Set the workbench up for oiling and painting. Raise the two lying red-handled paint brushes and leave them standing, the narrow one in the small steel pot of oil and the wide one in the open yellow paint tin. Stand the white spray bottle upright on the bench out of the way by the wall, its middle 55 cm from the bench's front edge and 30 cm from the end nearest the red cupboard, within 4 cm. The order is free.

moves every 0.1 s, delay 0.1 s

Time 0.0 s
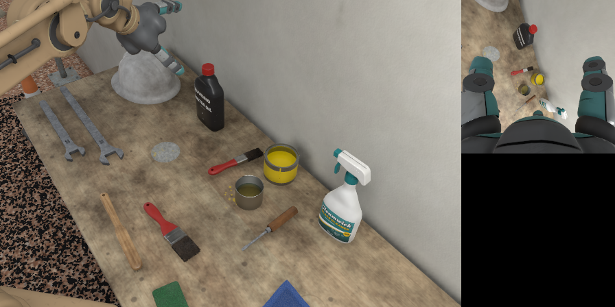C546 R463618449535571561594471480133t500420620i570540620m430540620e390586321

hold
R505504499499500497500t500504500i497498500m503498500
R513511497496499492500t500507500i494496500m506496500
R521519495493499488500t500510500i491495500m509495500
R528525493490499484500t500511499i491495499m509495499
R535531491487499482500t500510499i491495499m509495499
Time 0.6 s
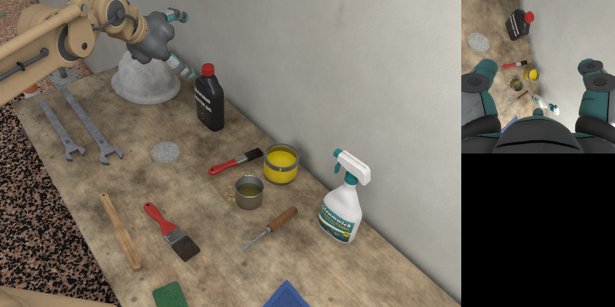C546 R470624447544570557589457484123t500428620i562536620m438536620e391586322

R540535491483500480500t500505501i494497501m506497501
R543538490480500480500t500501500i501500500m499500500
R544538490478500482500t500502500i499500500m501500500
R544538490476500484500t500506500i493496500m507496500
R544538490474501486500t500513500i483490500m517490500
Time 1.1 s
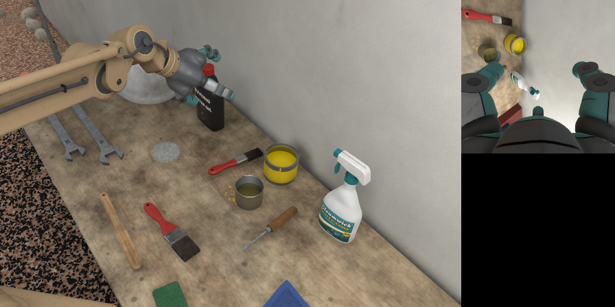C546 R492644442567566533568427507109t500436620i556533620m444533620e397587332

R543538490473501489500t500500499i500500499m500500499
R543538491472501491500t500497499i504502499m496502499
R544538490472501494500t500494500
R544538490471502496500
R543538490471502499500
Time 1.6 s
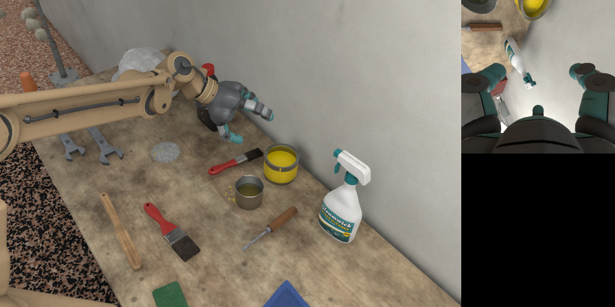C546 R516665436578562500556430544103t500437619i553531620m447531620e412594352

R543538491471502502500
R542538491472502504500
R541537491473503506500
R538534491475503508500
R535530492478502509500
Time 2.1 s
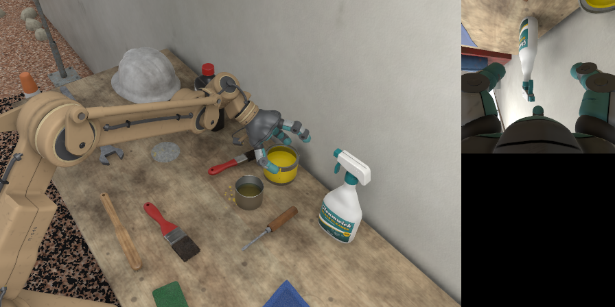C546 R539686431574557465561465571105t500437620i554531619m446531619e432613372

R529525494482502508500
R524520494485502507500
R518516496489501507500
R513511497493501505500
R508507497495500503500
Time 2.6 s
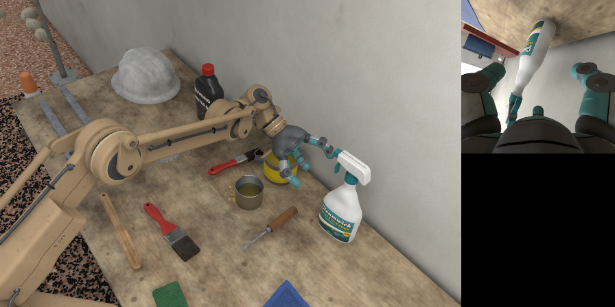C546 R552697427564555447566496575105t500437620i555531619m446531619e446636381

R504503499
R501501500
R500500500500500500500
hold
hold
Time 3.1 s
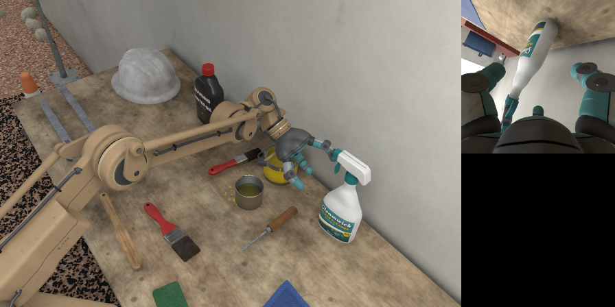C546 R554699427563554445566500575105t500437620i555531619m446531619e448640382

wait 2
R505505495
R511511489
R517515484500499500500
R521518481
R522518480500499500500
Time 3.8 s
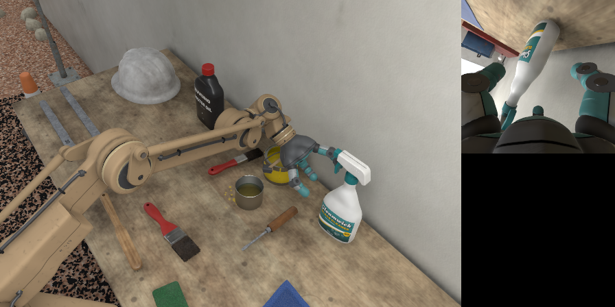C546 R558703423563554445565500576105t500437620i555531619m446531619e450642381

R522515481
R519511483
R516508485
R512505489
R508503492
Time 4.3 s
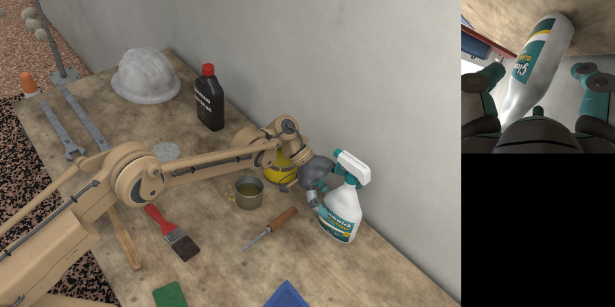C546 R569711413564554446565500576105t500437620i555531619m446531619e456648377

R505501496
hold
R500500500
hold
hold
Rt500501500i498499500m502499500
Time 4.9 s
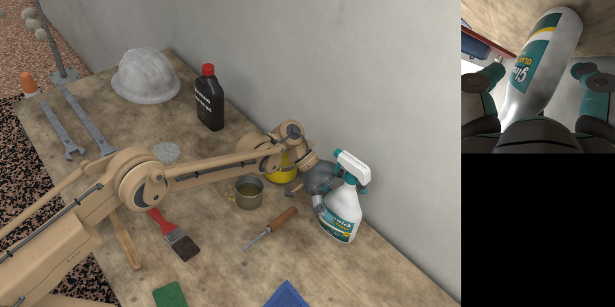C546 R572712411564554446565500576105t500437620i554531619m446531619e458649376

Rt500504500i495497500m505497500
hold
Rt500504500i495497500m505497500
Rt500504500i495497500m505497500
Rt500504500i495497500m505497500
Rt500504500i495497500m505497500
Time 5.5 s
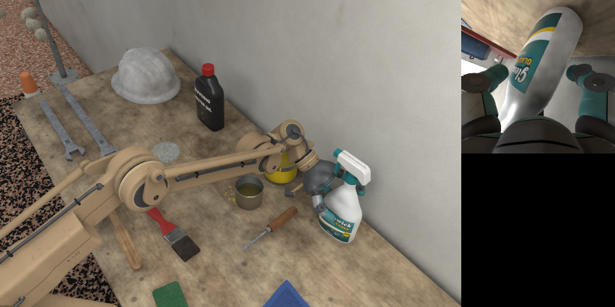C546 R572712411564554446565500576092t500442620i548528619m452528619e458649376

Rt500505500i495497500m505497500
Rt500505500i496497500m504497500
Rt500505500i496498500m504498500
Rt500502500i496498500m504498500
Rt500499500i496498500m504498500
Ri496498500m504498500
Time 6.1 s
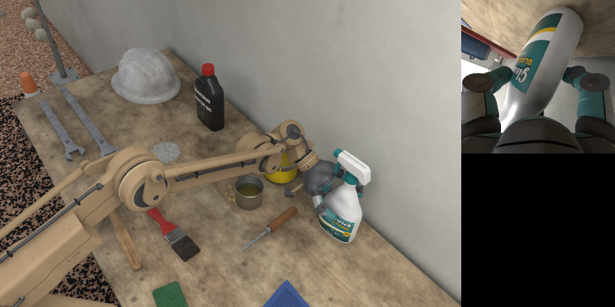C546 R572712411564554446565500576079t500448620i542524619m458524619e458649376

Ri496498500m504498500
Ri496498500m504498500
Ri496498500m504498500
Ri501500500m504498500
Rm504498500
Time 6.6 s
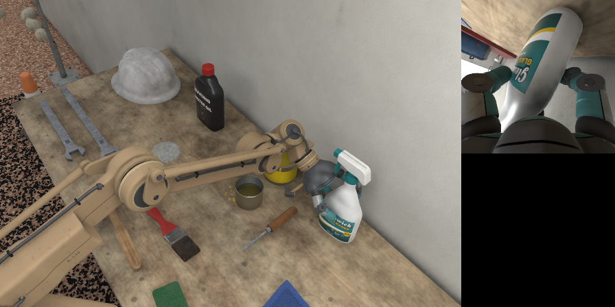C546 R572712411564554446565500576072t500446620i538522619m463521619e458649376

Rm504498500
Rm504498500
Rm504498500
Rm504498500
Rm504498500
Rm504498500
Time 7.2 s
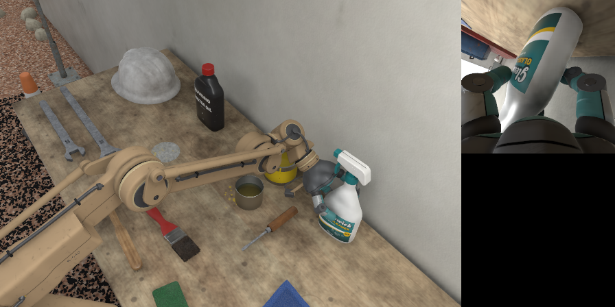C546 R572712411564554446565500576069t500446620i539523619m469518620e458649376

Rt500504499i495497499m504497498
Rt500512498i486492495m512493493
Rt500519495i478488490m519489487
Rt500519495i480489490m520488486
Rt500520495i485491493m518489488
Rt500520495m516490489
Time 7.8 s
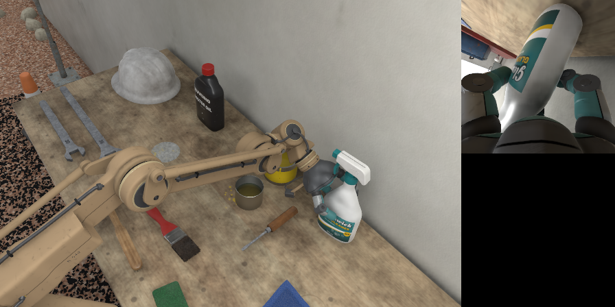C546 R572712411564554446565500576058t500447619i531518617m474515618e458649376

Ri488493494
Ri489493494m515490490
Ri489493494m515490490
R500499500i489493494m514490490
R501493498i489492494m514489489
R502486495500499500500i489492494m514489489
R504477490500497500500i491493495m513489490
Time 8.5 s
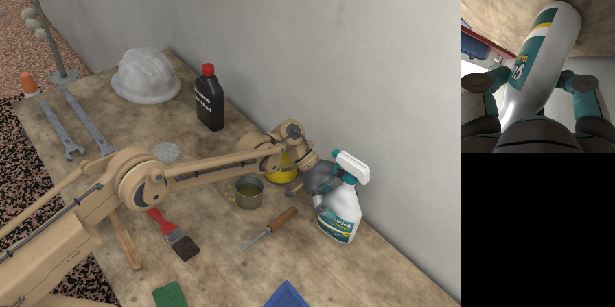C546 R572711411564555446565500576056t500446619i529517617m475514617e458649376

R505472486500495500500i492493495m512489490
R507479483500491500500i492493495m512488490
R508489482500487499500i492493495m512488490
R508495481499485499500i492493495m511488490
R508496481499484500500i493492495m511487490
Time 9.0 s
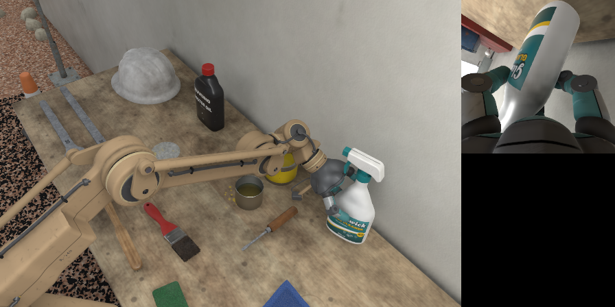C546 R576702404571555456554499584056t500446619i528516617m475514617e456635369

R508497482500484500500i493492495m511487490
R508498482500484500500i493492495m511487490
R507498482499485500500i494492496m511487490
R506497484499487500500i494492496m511486490
R506499485499488500500i494492496m510486490
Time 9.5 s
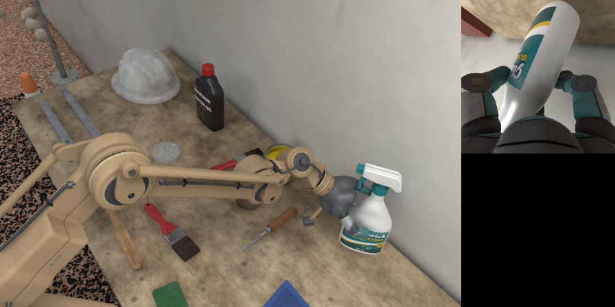C546 R581702394581555479526499597056t500446619i528516617m475514617e455625359

R506501486499490500500i495492496m510486490
R505506487499493500500i495492496m510486490
R505510488499495500500i495492496m510486490
R504510491i496492497m510485490
R502507493i496492497m510485490
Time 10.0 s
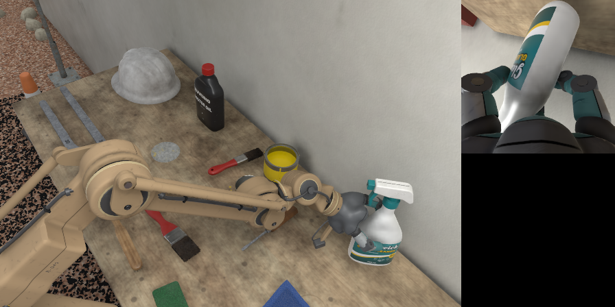C546 R585706387583555492509500600055t500446619i528516617m476514617e457623353

R500502497500500499500i496492497m509485490
R499500499i497492497m509485490
Ri497492497m509485490
R498497499499500500500i497492497m509484490
Ri498492497m509484490
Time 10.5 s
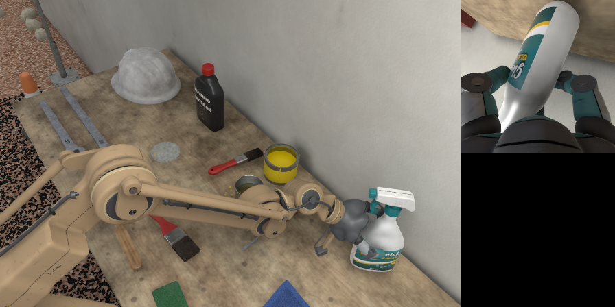C546 R586709385584554493509499600055t500446619i528516617m476514617e458625352

Ri498492497m509484490
R499498500i498492498m509484491
Ri499492498m509484491
R499499500i499492498m509484491
R498501500i499492498m509485490
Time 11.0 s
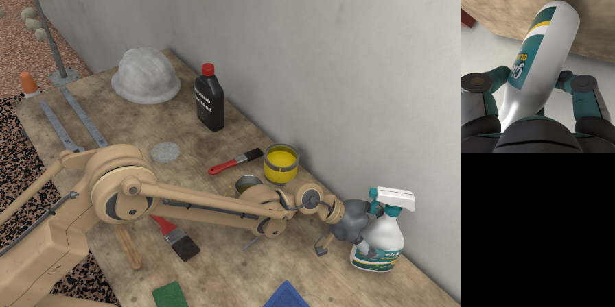C546 R586709385583555493509500600055t500446619i528516617m476514618e458625352

R498503500i499491498m509485490
R499503499i499491498m509485490
R499502499i500491498m509485490
R499502500i500491498m509485490
R498502500i500491498m509485491
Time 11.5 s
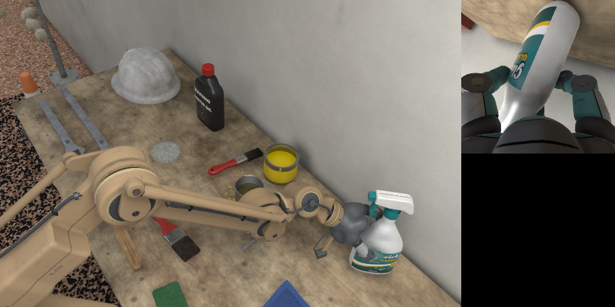C546 R586711385583555493509500600055t500446619i528516617m476514617e459626353

R498502500i500491498m509485491
R499497500i501491498m509485490
Ri501491498m509485490
Ri501490498m509485490
Ri501490498m509485490
